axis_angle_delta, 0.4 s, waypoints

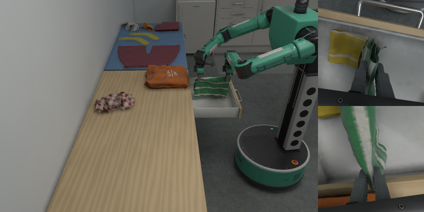R 614 -195 845, -1 -10 -99, 13 99 -10, 12. L 402 -170 844, -1 -11 -99, 12 99 -11, 15. Base. Camera 1077 1649 1896, -7 -82 -57, -99 10 -3

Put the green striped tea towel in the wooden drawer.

right position: 0.3 3.0 -4.0; rotation: -0.99 0.10 -0.01 4.4; gripper: 0.7
left position: 0.3 3.0 -4.0; rotation: -1.00 0.07 -0.01 4.8; gripper: 0.7
base: -0.1 0.0 0.0
